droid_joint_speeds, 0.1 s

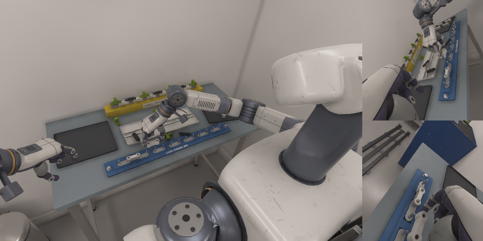R joints 67 13 -69 88 79 -69 -21, 505 102 76, 0 -1 -100, 4 100 -1, 35, tips 15 12 124, 15 80 125, 7 45 63, -10 43 56, -22 42 51. L joints 80 99 -76 105 137 -65 -63, 420 410 201, 13 -22 -97, -49 84 -26, 34, tips 15 -13 124, 15 -80 125, 7 -43 74, -10 -40 66, -22 -39 60. Torso joints 682. Base. Camera -21 321 712, 62 -41 -67, -49 -87 8

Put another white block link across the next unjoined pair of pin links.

[-0.09, -0.06, -0.02, -0.06, -0.03, 0.10, -0.07, 0.79, 0.000, 0.000, 0.000, 0.000, 0.000, 0.000, 0.000, 0.000, 0.000, 0.000, 0.000, 0.000, 0.000, 0.000, 0.000, 0.00, 0.00, 0.00, 0.00, 0.00, 0.00, 0.00, 0.64, 0.000, 0.000, 0.000, 0.000, 0.000, 0.000, 0.000, 0.000, 0.000, 0.000, 0.000, 0.000, 0.000, 0.000, 0.000, 0.000, 0.000, 0.000, 0.00]
